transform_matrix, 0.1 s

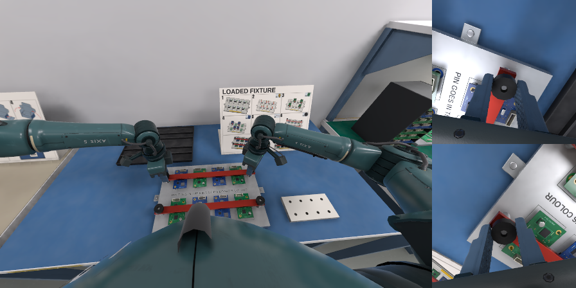R 420 -180 60, -1 -1 -100, -77 64 0, 29. L 428 155 61, -1 0 -100, 99 12 -1, 28. Base. Camera 109 -8 538, 70 -7 -72, -10 -99 0
right matrix: -0.641 -0.768 -0.005 0.420 -0.768 0.641 -0.011 -0.180 0.012 -0.003 -1.000 0.060; gripper: 0.029
left matrix: -0.122 0.993 -0.006 0.428 0.993 0.122 0.003 0.155 0.004 -0.006 -1.000 0.061; gripper: 0.028
base: 0.000 0.000 0.000

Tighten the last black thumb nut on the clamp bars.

right matrix: -0.837 -0.547 0.000 0.421 -0.547 0.837 -0.011 -0.180 0.006 -0.009 -1.000 0.060; gripper: 0.000
left matrix: 0.358 0.934 -0.012 0.428 0.934 -0.358 0.009 0.156 0.004 -0.015 -1.000 0.061; gripper: 0.000
